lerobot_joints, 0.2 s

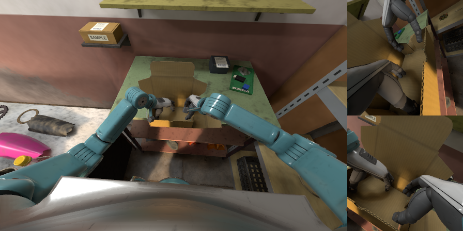R joints 48 29 -62 115 21 -77 74, 471 -39 868, -1 31 -95, 100 2 0, 59, tips 15 10 124, 21 84 125, 4 84 125. L joints 30 17 -32 102 34 -73 -11, 486 74 816, 2 0 -100, -67 74 -1, 88, tips 16 5 124, 21 -97 126, 4 -97 124. Torso joints 299. Base. Head 4 57. Camera 139 4 1340, 54 4 -84, 7 -100 0
{"right_j1.pos": 47.6, "right_j2.pos": 28.9, "right_j3.pos": -62.2, "right_j4.pos": 115.2, "right_j5.pos": 21.4, "right_j6.pos": -76.5, "right_j7.pos": 74.3, "right_grip.pos": 61, "right_thumb_x.pos": 15.2, "right_thumb_y.pos": 10.3, "right_thumb_z.pos": 124.1, "right_index_x.pos": 21.4, "right_index_y.pos": 84.0, "right_index_z.pos": 125.2, "right_middle_x.pos": 4.4, "right_middle_y.pos": 84.4, "right_middle_z.pos": 124.9, "left_j1.pos": 29.8, "left_j2.pos": 16.8, "left_j3.pos": -32.3, "left_j4.pos": 101.5, "left_j5.pos": 34.0, "left_j6.pos": -73.5, "left_j7.pos": -11.2, "left_grip.pos": 91, "left_thumb_x.pos": 15.7, "left_thumb_y.pos": 5.3, "left_thumb_z.pos": 124.2, "left_index_x.pos": 20.8, "left_index_y.pos": -97.2, "left_index_z.pos": 125.6, "left_middle_x.pos": 4.2, "left_middle_y.pos": -97.3, "left_middle_z.pos": 124.2, "t1.pos": 298.6, "forward.pos": 0.0, "left.pos": 0.0, "turn_left.pos": 0.0, "pan.pos": 4.0, "tilt.pos": 57.2}

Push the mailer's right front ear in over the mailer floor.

{"right_j1.pos": 47.4, "right_j2.pos": 30.0, "right_j3.pos": -61.6, "right_j4.pos": 115.4, "right_j5.pos": 22.1, "right_j6.pos": -75.8, "right_j7.pos": 73.8, "right_grip.pos": 61, "right_thumb_x.pos": 15.3, "right_thumb_y.pos": 10.0, "right_thumb_z.pos": 124.1, "right_index_x.pos": 21.4, "right_index_y.pos": 83.4, "right_index_z.pos": 125.2, "right_middle_x.pos": 4.4, "right_middle_y.pos": 84.7, "right_middle_z.pos": 124.9, "left_j1.pos": 28.4, "left_j2.pos": 17.3, "left_j3.pos": -32.2, "left_j4.pos": 100.3, "left_j5.pos": 34.4, "left_j6.pos": -71.2, "left_j7.pos": -12.6, "left_grip.pos": 90, "left_thumb_x.pos": 14.8, "left_thumb_y.pos": 4.0, "left_thumb_z.pos": 124.5, "left_index_x.pos": 20.8, "left_index_y.pos": -96.7, "left_index_z.pos": 125.4, "left_middle_x.pos": 4.1, "left_middle_y.pos": -98.4, "left_middle_z.pos": 125.0, "t1.pos": 297.9, "forward.pos": 0.1, "left.pos": -0.1, "turn_left.pos": 0.0, "pan.pos": 4.0, "tilt.pos": 57.2}
